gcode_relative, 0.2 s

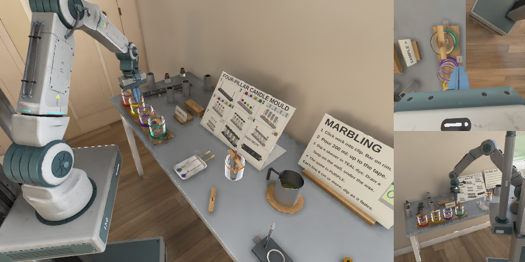R 213 508 218, 1 -1 -100, -85 -53 0, 1. Base. Camera 411 -413 784, 6 76 -65, 99 -10 -2

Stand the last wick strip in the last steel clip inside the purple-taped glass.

G91 G1 X7.3 Y48.0 Z5.6 A0.0 B0.2 C-1.4 S0.0
